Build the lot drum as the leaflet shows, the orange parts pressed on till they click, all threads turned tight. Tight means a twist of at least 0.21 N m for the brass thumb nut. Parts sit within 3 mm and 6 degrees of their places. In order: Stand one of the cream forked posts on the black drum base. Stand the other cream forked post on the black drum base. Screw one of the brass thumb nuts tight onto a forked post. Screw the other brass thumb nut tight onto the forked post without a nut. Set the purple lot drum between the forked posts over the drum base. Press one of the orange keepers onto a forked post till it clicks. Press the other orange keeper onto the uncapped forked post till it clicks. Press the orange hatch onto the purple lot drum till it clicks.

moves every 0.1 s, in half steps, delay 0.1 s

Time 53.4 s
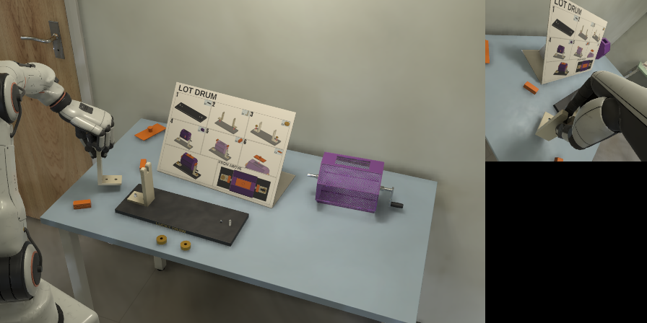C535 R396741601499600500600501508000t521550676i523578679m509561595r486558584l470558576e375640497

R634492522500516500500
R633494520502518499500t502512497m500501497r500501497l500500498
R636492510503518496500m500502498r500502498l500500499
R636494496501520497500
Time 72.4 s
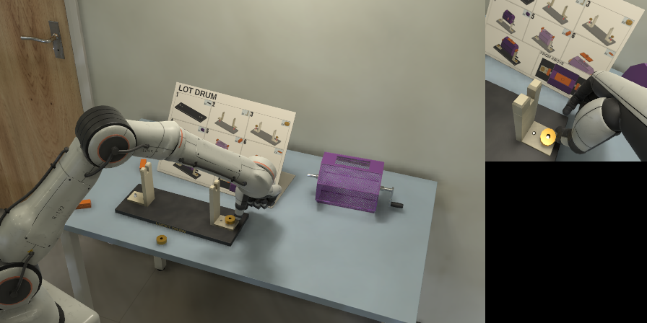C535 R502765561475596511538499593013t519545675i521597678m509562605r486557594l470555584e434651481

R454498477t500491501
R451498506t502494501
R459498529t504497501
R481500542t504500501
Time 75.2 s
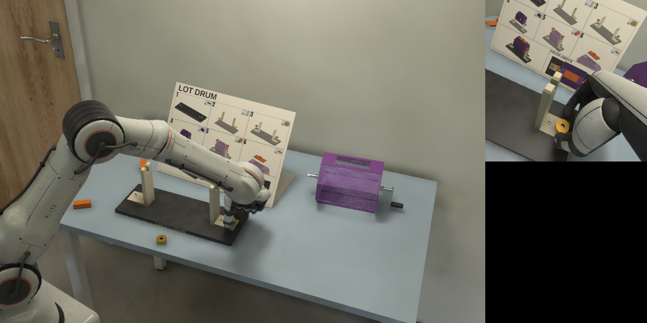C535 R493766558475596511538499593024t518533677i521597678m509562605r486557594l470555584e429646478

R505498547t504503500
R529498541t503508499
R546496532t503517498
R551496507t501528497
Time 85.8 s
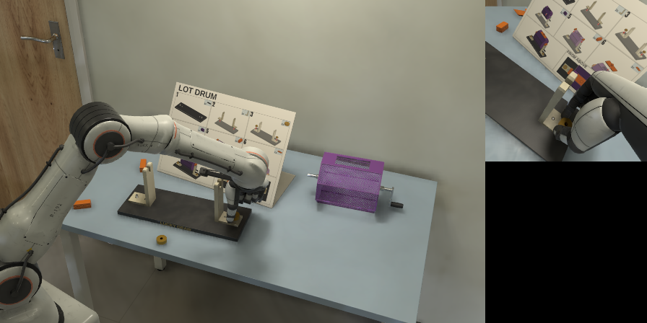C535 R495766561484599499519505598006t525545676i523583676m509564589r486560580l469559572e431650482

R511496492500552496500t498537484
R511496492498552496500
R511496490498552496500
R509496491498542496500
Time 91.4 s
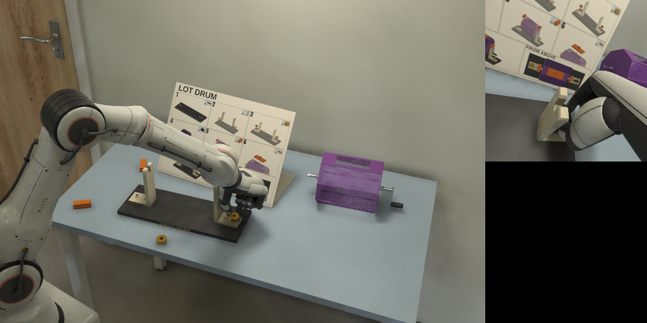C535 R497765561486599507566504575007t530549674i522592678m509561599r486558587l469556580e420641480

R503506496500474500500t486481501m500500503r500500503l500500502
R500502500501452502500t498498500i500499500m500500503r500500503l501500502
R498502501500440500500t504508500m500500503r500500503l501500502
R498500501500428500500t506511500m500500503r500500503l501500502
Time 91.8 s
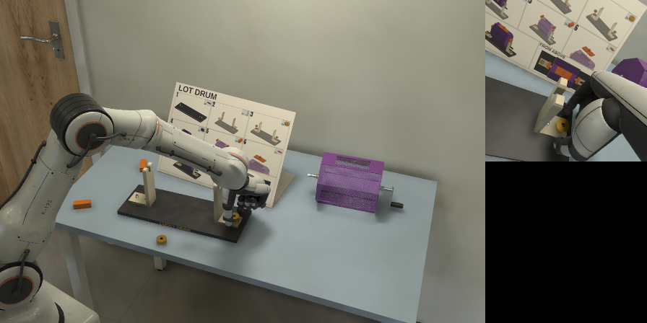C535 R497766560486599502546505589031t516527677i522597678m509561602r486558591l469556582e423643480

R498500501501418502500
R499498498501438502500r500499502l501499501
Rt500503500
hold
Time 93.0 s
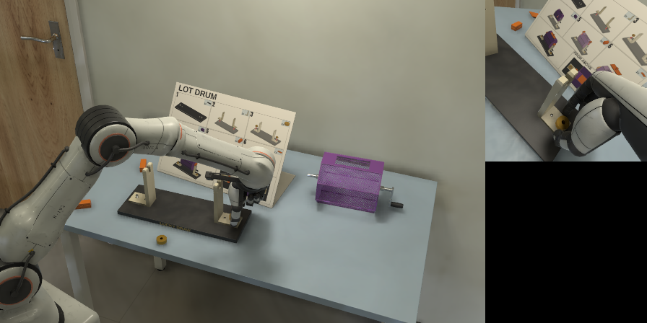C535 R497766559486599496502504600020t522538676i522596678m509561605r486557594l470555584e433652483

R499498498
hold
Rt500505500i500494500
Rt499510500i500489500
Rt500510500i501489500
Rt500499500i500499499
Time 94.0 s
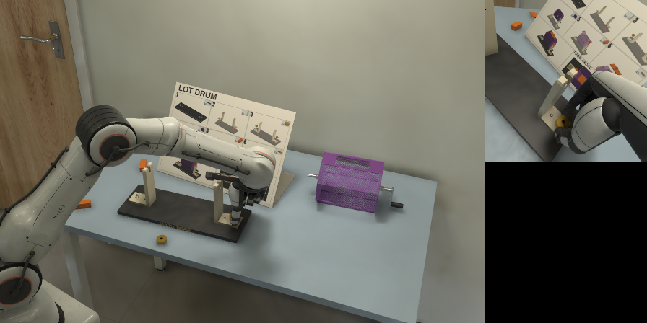C535 R497766559486599496502504600010t522544676i522589678m509562602r486557591l470556582e433652483

Rt504539485i507460483m500500496r500500496l501501496
Rm500500496r500501496
Rm500500496r500501496l500501497
R497498499498500501500m500500496r500501496l500501497
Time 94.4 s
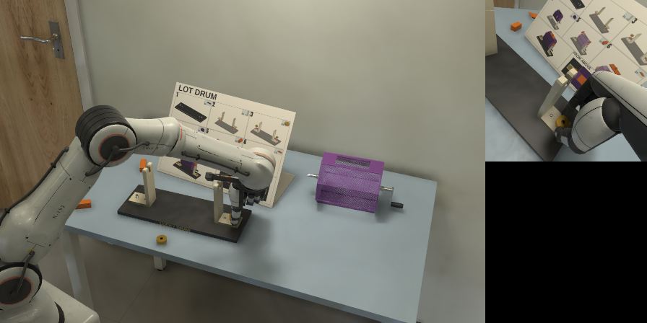C535 R497766559486599497502503600010t521544676i522588678m509562597r486557586l470557577e433651482

Rm500500496r500501496l500501497
R497498499498514501500m500500496r500501496l500501497
R497498499497532499500
R499498498497542499500t505539484i507461482m500501497r499502498l500501498
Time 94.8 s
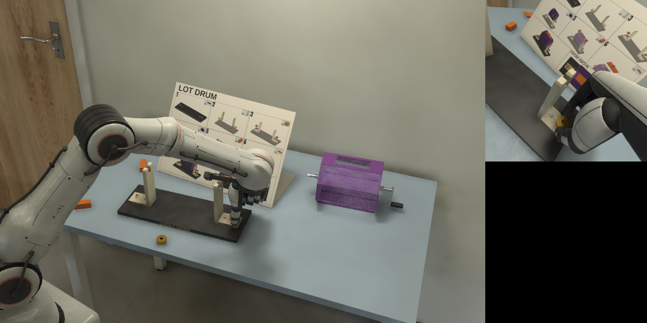C535 R497766559485599498511503599009t520544676i523587678m510562591r486558581l469558573e433651482

R499498498497542499500
R499498498499544498500
R499498498499544498500t506539484m500501499r500502499
R499498498499544498500
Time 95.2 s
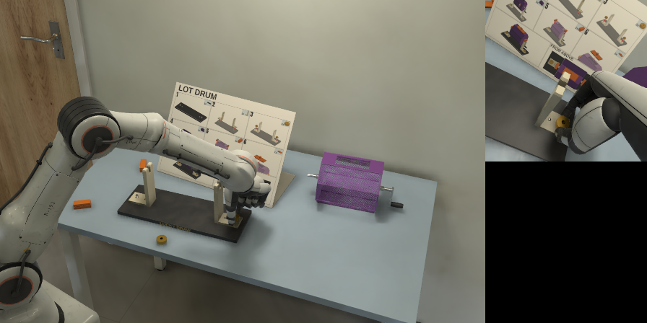C535 R497766559485599503541504591009t520544676i522586677m510563589r486560580l469559572e426645480

R499498498499544498500
R497496499499530498500
hold
hold
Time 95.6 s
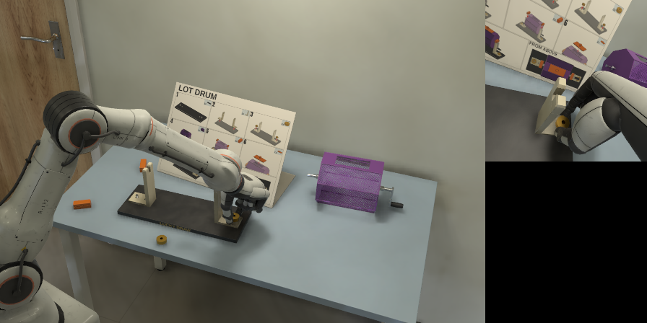C535 R497766559486599507563504577010t521544676i522586677m510564589r486561579l469559572e421641479

R500494500t505534487i506469487
R500492500t502515496i502486496
R498494501t499500500i499500500
R498498501t500499500i497501500
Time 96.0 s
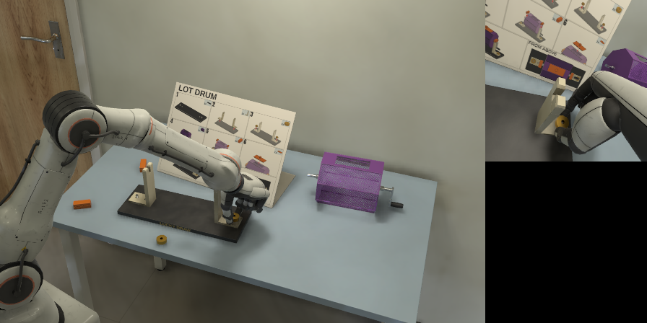C535 R497766559486599506563504577011t520543676i524587678m510564589r486561579l469559572e421641479

R500496500500496500500t501499500i499502500
R500494500500488500500t501499499i500502499
R499496498500468500500t501496499i500504499m500500501r500500501l500500501
R499502498500448500500t501495500i500506500m500500503r500499502l500499502
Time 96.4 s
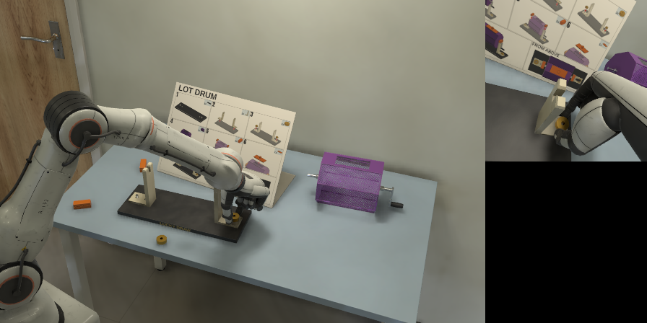C535 R497765559486599505558504582015t520540676i522589677m510564589r486561579l469559572e421642479

R500504500501434502500t501496501i499505501m499498510r500497508l501497507
R498502501501424502500t500499501i499503501m499499508r500498505l502496507
R499500498501434502500i499502500r500498509l501498508
R499500498501466502500t500501500i500501500m500500503r500499507
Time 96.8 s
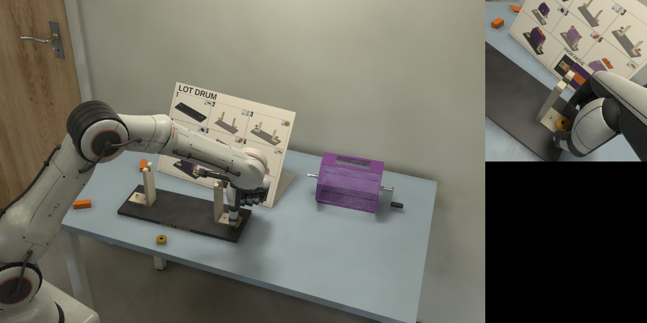C535 R497766559486599497511504599021t521536677i521596678m509562597r486559586l470555579e430648481

Rm500500503r500499506l500501504
R496498497501500502500m500500503l501500503
Rm500500503r500500502
Rm500500503
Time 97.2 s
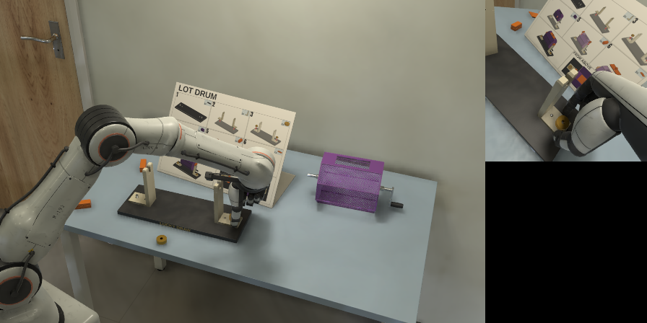C535 R497766559486599496502504600021t521537676i522597678m509562600r486557593l470556584e433651482

Rt500505500i499495500m500500505
Rt500510500i500490500
R497500499498500501500t500511500i501488500
Rt501503499i501496499r500500499
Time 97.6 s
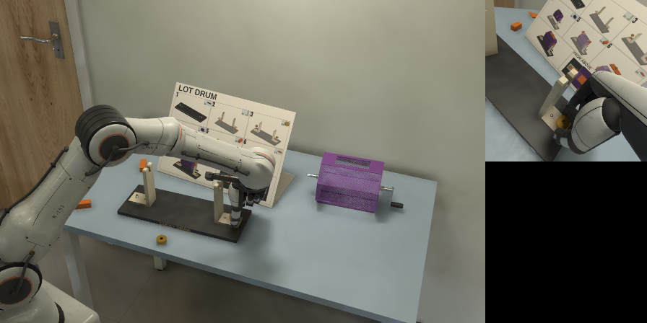C535 R497766559486599496502504600013t521542677i521591678m509562605r486557594l470555585e433651482

Rt502516494i503484494m500500497r500500497l500501497
Rt504532488i505470487m500499495r500500496l500500496
R499498498t505540484i507462483m500500495r500500496l501500496
Rt504533488i505468487m500500495r500500496l501501496
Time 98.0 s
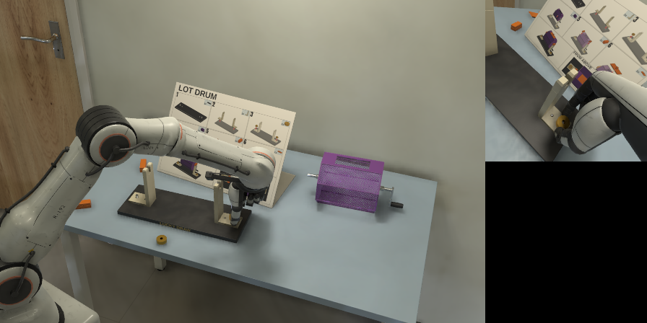C535 R496766559485599496502504600011t521544676i522590678m509562602r486557591l470556582e433652483

Rt503527491i505473490m500500496r499500496l501501496
Rt502523493i504476492m500500496r499500496
Rt502528491i505472490m500500496r500501496l500501497
R499498498499508498500t503532489i506468488m500500496r500501496l500501497
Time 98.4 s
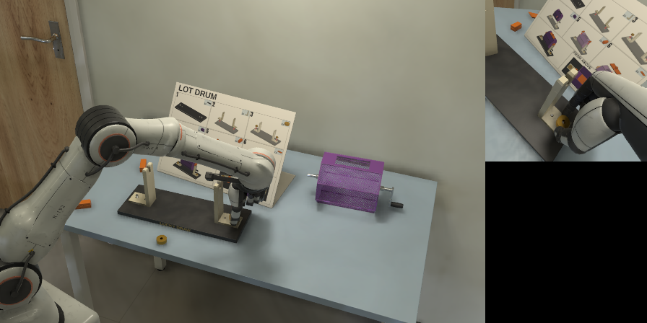C535 R497766559485599496503504600010t522544676i522590678m509562597r486557586l470557577e433651482

R499498498499526498500t504536487i507464485m500500496r500501496l500501497
R499498498498538501500t503532489i505468487m500500496r500501496l500501497
R499496498498542501500t503535486i506465485m500501496
R500496500497542499500t503539484i507462483r499502498l500501498
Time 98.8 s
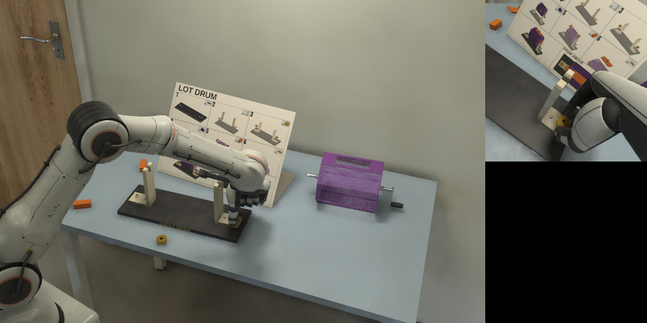C535 R497766559484599500523504597009t522545676i522588677m510562591r486558581l469558573e430648481

R499496498498544496500m500502498l500501499
R499496498498544496500t504539484r499502499
R500496500499544498500
R502496499497538499500
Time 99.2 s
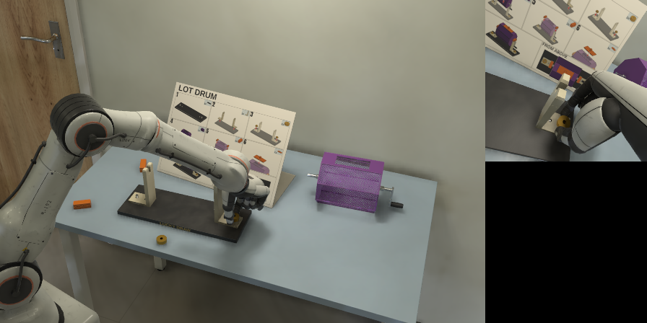C535 R496766559485599505553504585010t521545676i525588678m510564589r485560580l469559572e424643479

hold
hold
hold
hold
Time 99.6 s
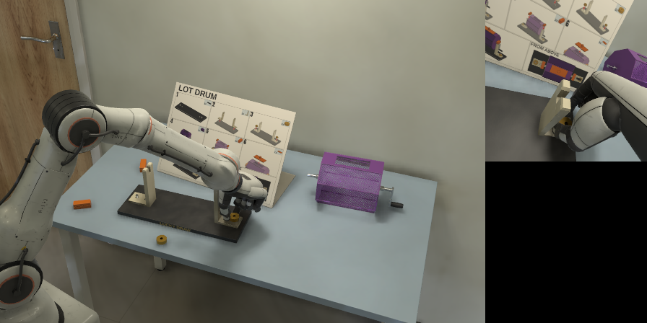C535 R495767560485599506563504577004t530550675i525586677m510564589r485561579l469560572e420641479

Rt494528487
R508500485497500499500t493517492i504469485
hold
Rt494517493i504468485
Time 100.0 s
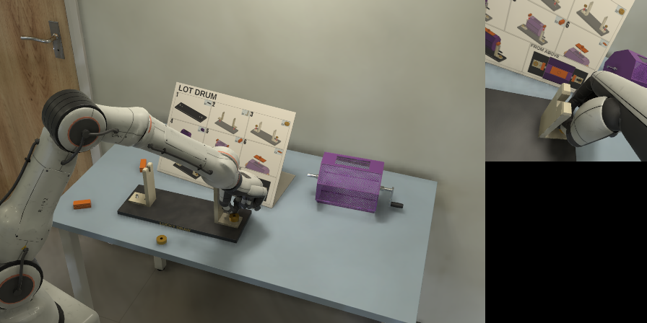C535 R495766561485599506564505577000t533568669i525579675m510564589r485561579l469560572e420641480

R508498485t492509497i503476490m500499502r500500502l501499502
R508496485t490487504i500498498m499498509r500498506l501499504
R504496486t488466508i497517502m499499510r500497511l501497509
Rt488461509i498520503m499499513r500498507l501498506
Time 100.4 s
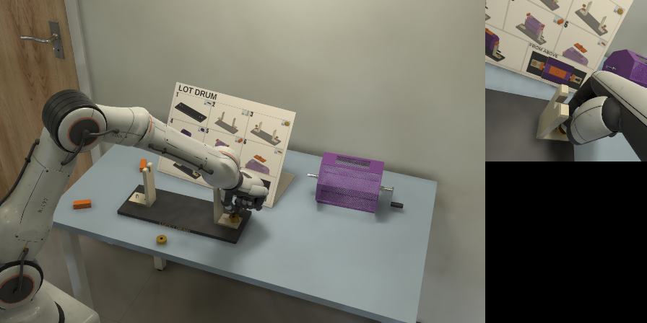C535 R496765560486599506564505577000t533570668i524580675m509562594r486559583l469558575e420641479

Rt485457509l500499504
Rt483466504i499508501m500499505r500500503l500500502
Rt492486501m500500502l500500502
Rt501503500r500500503l501500502
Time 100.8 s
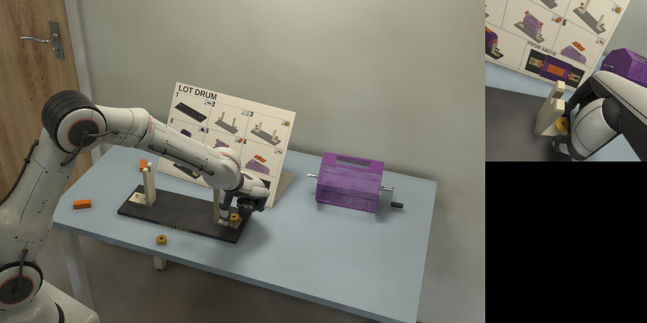C535 R497766558486599506564505577035t518524677i522598678m509562604r486558591l469557581e420641479

Rt504511500r500500503l501500502
R498498501
R498498501t502505500l500499502
hold
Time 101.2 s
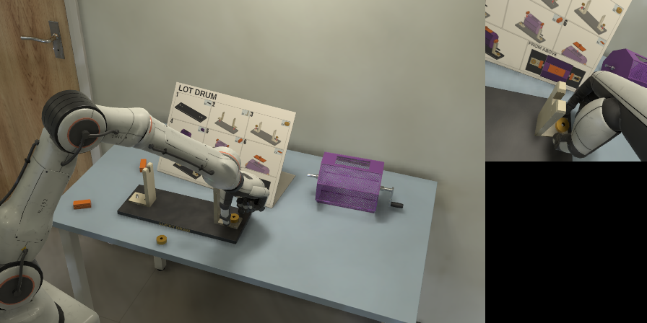C535 R497766559486599505563505577027t520532677i522599678m509562605r486558594l470556584e420641479

hold
R498498496500476500500t501501500i500499500l501500500
R499500494502450499500t501510498i501491498m500500499r500500498l501500499
R501502493503440501500t500503500i500498500m500500501r500499500l501500500
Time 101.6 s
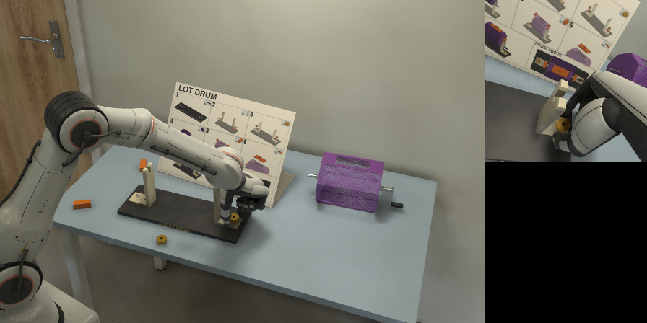C535 R496766559486599503554505584025t521534677i522599678m509562605r486558594l470556585e421642479

R500502496503428501500t501509498i501491498m500500499r500500499l500500499
R500500500501414502500t501517496i502483496m500500496r500500496l500501497
R500500500501430502500t500498500i499502500m500500501r500500501l500500501
R499498498501466502500t499494501i498508502m500500502r500500501
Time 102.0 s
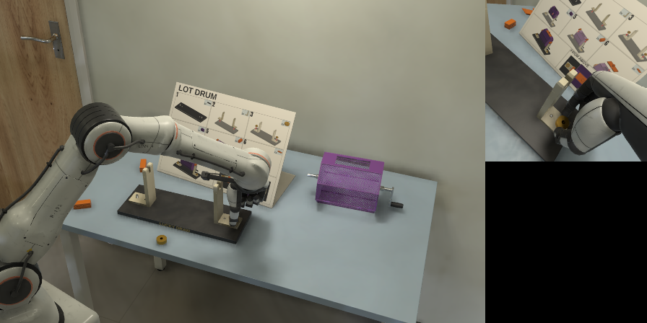C535 R497766558487599496501504600010t523543675i523588676m509562602r486557591l470556582e431649482

R498498496501492502500t498492501i498510502l500500502
Rt499496501
Rt500499500i500501500l501500500
R500498500t500501500i500499500
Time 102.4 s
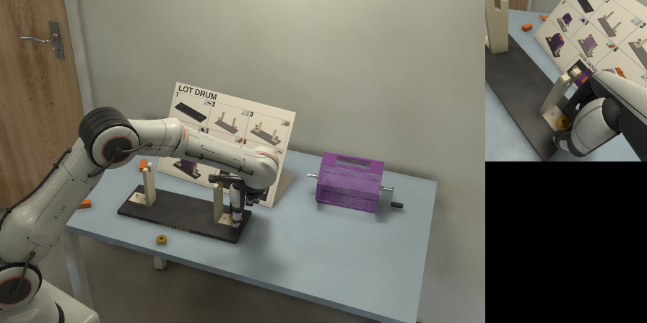C535 R496766558487599495493504600023t521535677i521597678m509562605r486557594l469556584e435653483

Rt500505500i500496500
R500498500t500510500i500491500
R502498499t500512500i501488500
Rt500505499i500494499
R500498500t501516495i502483494m500500496r500500497l500500497
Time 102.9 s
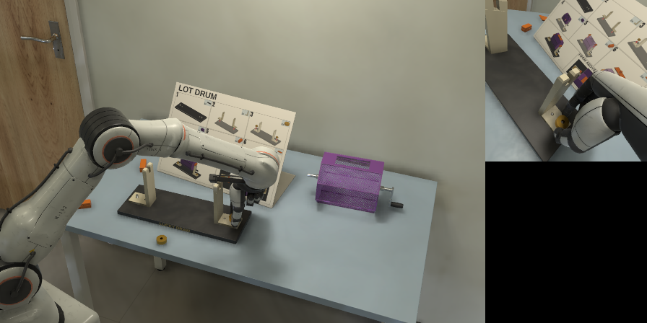C535 R497766558486599495493504600011t522543677i522590679m509562605r486557594l470556585e435653483

Rt503531488i506469487m500499495r500500496l500500496
Rt504540483i508460482m500500495r500500496l501500496
Ri507461482m500500495r500500496l501501496
Rt504541483i507459481m500500495r500500496
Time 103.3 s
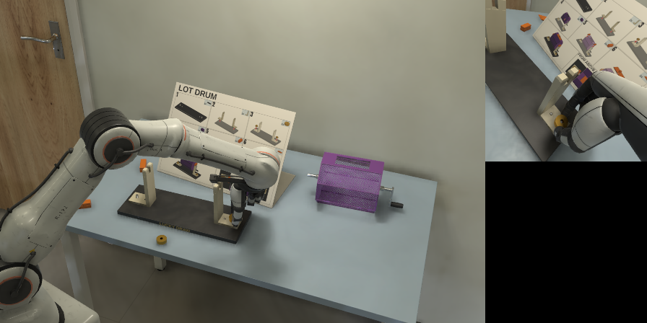C535 R497766558487599496494504600009t522545676i523589678m509561601r486557590l470556581e435653483

Rm500500496r500501496l501501497
Rm500500496r500501496l500501497
R497498499498510501500m500500496r500501496l500501497
R497498499498526501500
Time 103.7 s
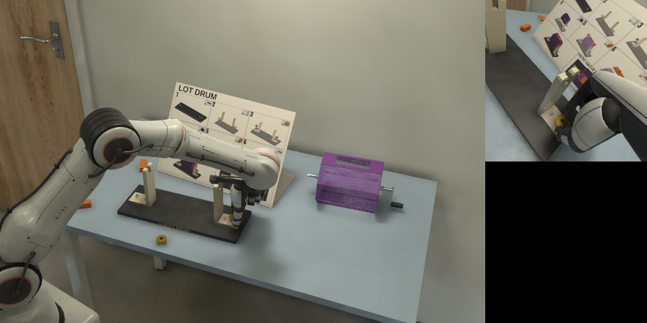C535 R497766558487599496494503600009t521545676i522589678m509562596r486558585l470557577e435653483

R497498499497528499500m500500496r500501497l500501497
R497496499497514499500
Ri508460482m500501497r499502498l500501498
hold
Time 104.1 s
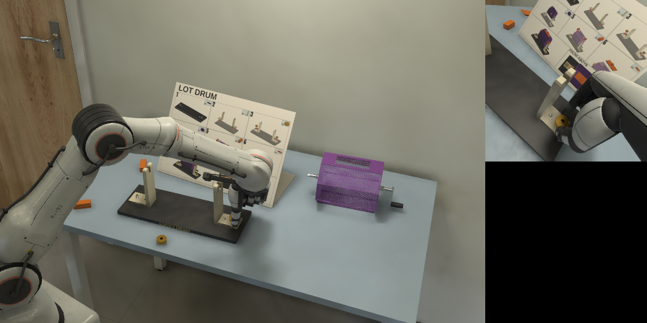C535 R497766558486599498509504600008t520546676i522588678m509562591r486558581l469559573e432650481

hold
R498498501500508500500t507540483m500501499r500502498
R498498501498522501500
R497496499497522499500
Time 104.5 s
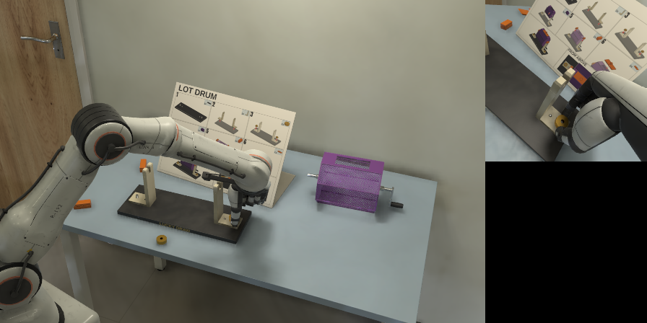C535 R497766558485599498513504599009t520545676i522588678m510563589r486561580l469559572e432650481

R497496499499512498500
hold
hold
R498496501500514500500
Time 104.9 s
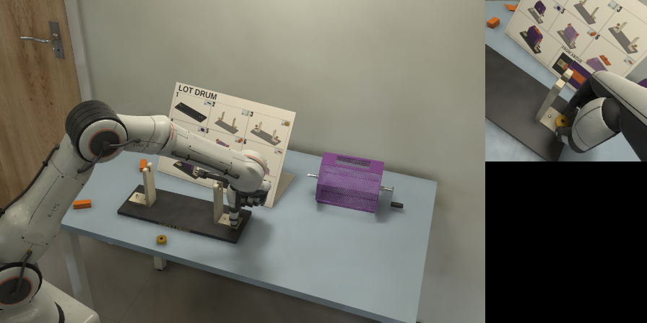C535 R497766558485599499521504598009t520546676i522588678m510564588r486561579l469559572e430648480

R500496500500524500500
R498496501500518500500
R498496501
hold
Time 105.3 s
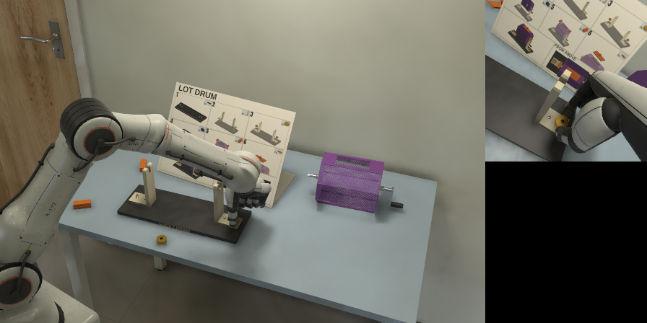C535 R497766558485599501532504595009t520545676i522588678m510564588r486561579l469559572e428646480

Rt508541483
R498496501500504500500
R498496501500514500500
R498496501499524498500
R498496501499518498500
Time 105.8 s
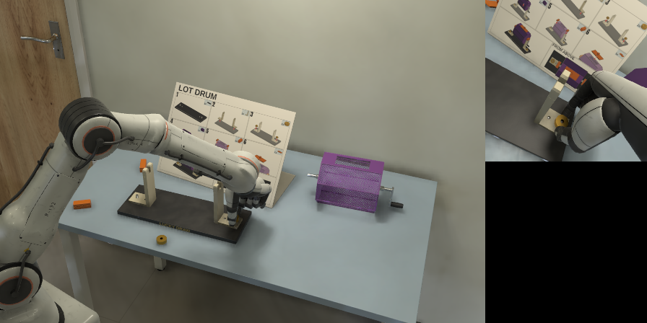C535 R497766558485599502536504593009t521545676i522588678m510564588r486561579l469559572e427645479

hold
hold
R500496500498516501500
R500496500498528501500
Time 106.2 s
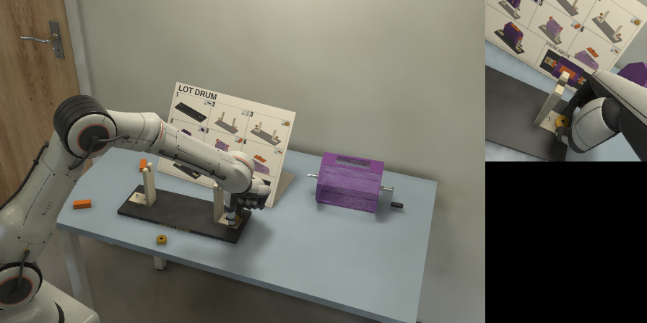C535 R497766558486599503543504590009t520545676i522588678m510564588r486561579l469559572e425644479

R500498500499522498500
R500498500499510498500
hold
Rt512542483i508461483
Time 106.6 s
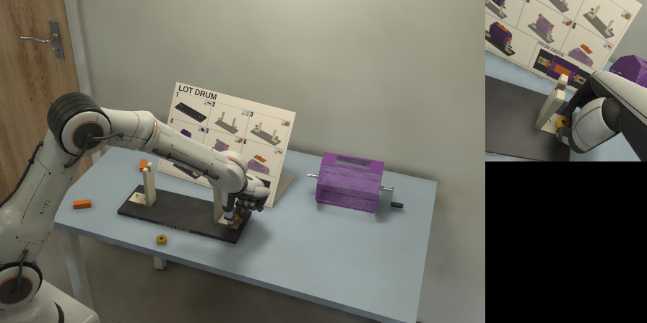C535 R497766558486599505553504584010t518545676i522588678m510564588r486561579l469559572e423642479

R502498499497506499500
R502498499497516499500
R502498499497526499500
R503498496497522499500
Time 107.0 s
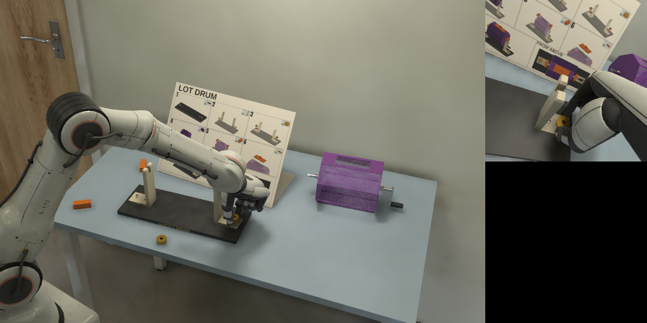C535 R496766558486599505557504582010t521544676i522588678m510564588r486561579l469559572e422642479

hold
Rt499539483
R507498492t489529487i507463482
R502502487498500501500t491514494i506467484
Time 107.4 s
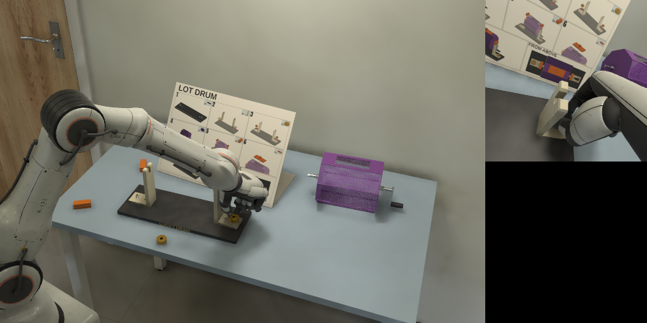C535 R497766559487599507564503577000t535571667i523580676m510564588r486561579l469559572e420641479

Rt492512495i506468485
hold
Rt487479509i498505502m499498513r500497510l501497509
R496500488t487475509i499508502
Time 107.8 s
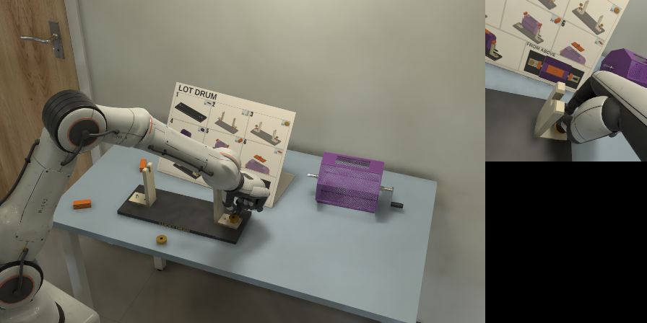C535 R497766559486599507564504576000t535573667i524580676m510564588r486561579l469559572e420641479

R496500488t487469509i498512502
R497500490t488466508i499512501m500500503r500500503
R497500490t489467507i499509500m500500503r500500503l500500503
R496502493t492472505m500500503
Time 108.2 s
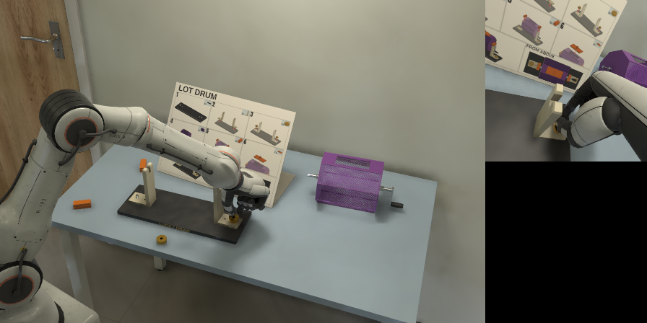C535 R497764558487599507565503576000t527558673i522591678m509562601r486558589l470556581e419640478

R494504492498494501500t494476503m500500503r500500503
R496498497500472500500t499496500m500500502r500499502l501500501
R498496501500448500500t502505499
R500498500500438500500r500499501
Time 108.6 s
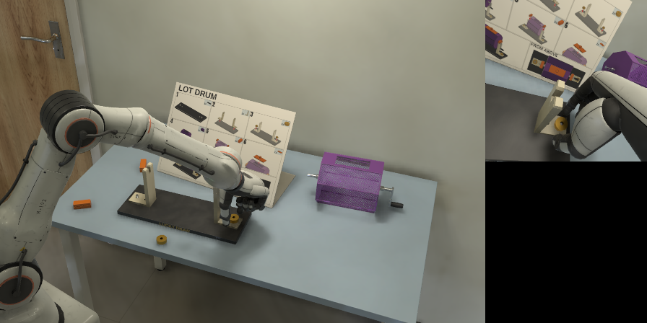C535 R496764557486599505557504582028t519529677i522596678m509561605r486558593l469556584e421641478

R498502501503424501500
R498506501503410501500t501502500
R500510500501426502500
R499510498499466503500t500501500
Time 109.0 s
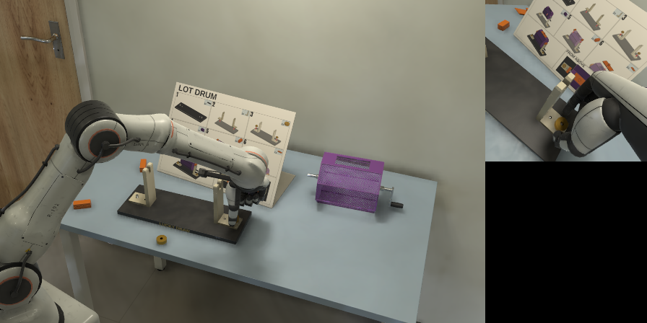C535 R496765558487599497505504600021t521536676i522596678m509561605r486557594l470556584e431649481

R499508498
hold
R499500498
hold
